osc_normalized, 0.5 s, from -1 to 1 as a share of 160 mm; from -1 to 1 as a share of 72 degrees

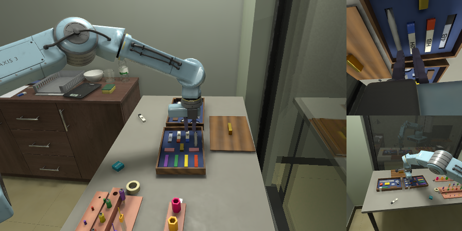R 721 -165 47, 0 0 -100, -73 68 0, 14. Camera 241 -637 486, 56 66 -50, 74 -67 -6

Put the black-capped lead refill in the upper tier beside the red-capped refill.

[-0.089, 0.684, 0.038, 0.001, -0.003, 0.184, 0.47]
